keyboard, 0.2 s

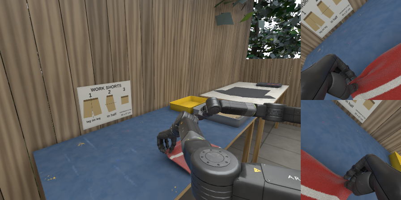R 239 433 831, -4 100 4, -68 -6 73, 1, tips 15 34 125, 25 49 125, 3 51 126, -13 47 122, -27 49 109. L 74 436 659, -3 100 4, 68 5 -74, 4, tips 15 -29 124, 22 -48 125, 3 -47 126, -13 -47 122, -28 -49 109. Base. Camera 491, -1 26 97, 100 3 0

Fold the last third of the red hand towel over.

R> x1 L> x4 B 43 0 0.1
